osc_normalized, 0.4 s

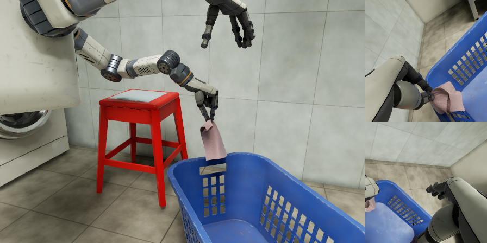R 457 -150 691, -1 -1 -100, 100 4 -1, 96, tips 15 -12 123, 21 106 124, 4 106 125, -13 107 122, -28 104 102. L 496 -25 452, 14 -7 -99, -90 40 -15, 0, tips 14 -39 125, 16 -53 126, 6 -45 63, -10 -43 56, -22 -42 51. Camera 46 -766 715, 41 86 -31, 90 -43 -1

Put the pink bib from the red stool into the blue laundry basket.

[0.000, 0.000, 0.000, 0.000, 0.000, 0.000, -1.00, 0.000, 0.000, 0.000, 0.000, 0.000, 0.000, 0.000, 0.000, 0.000, 0.000, 0.000, 0.000, 0.000, 0.000, 0.000, 0.006, -0.217, -0.520, -0.003, -0.016, -0.136, 1.00, 0.000, 0.000, 0.000, 0.000, 0.000, 0.000, 0.000, 0.000, 0.000, 0.000, 0.000, 0.000, 0.000, 0.000, 0.000]
